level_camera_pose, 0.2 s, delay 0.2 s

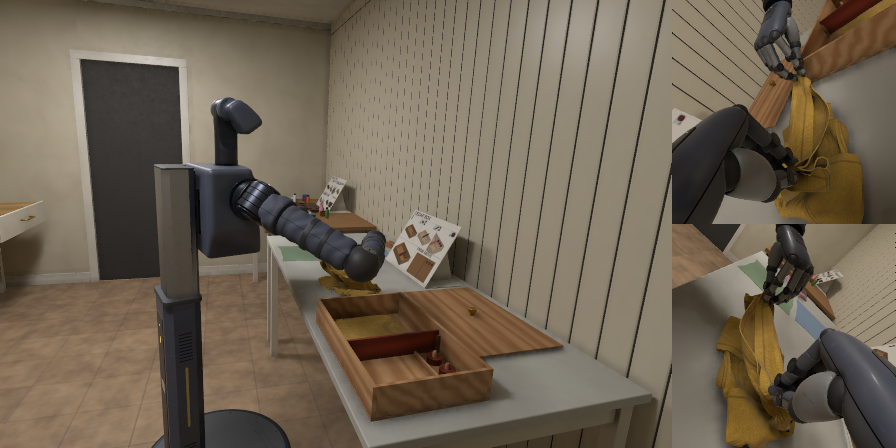R 97 477 1439, -1 94 33, -28 -32 91, 0, tips 12 41 124, 21 46 124, 1 50 127, -12 47 122, -28 49 109. L -17 477 1609, 30 94 -13, -73 32 60, 0, tips 14 -37 125, 21 -50 126, 3 -47 125, -12 -47 122, -28 -49 109. Base. Camera 605, 1 21 98, 100 -4 0
R524619610499594533472468591000t500500500i500500500m500500500r500500500l500500500 L496619652530594487427532560000t500500500i500500500m500500500r500500500l500500500 B500500500

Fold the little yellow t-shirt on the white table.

R529609613502593537481464592000t508536480i497482490m504486493l500501500 L501609655535593487423536552000t507461479i498523489m502510494l500499500
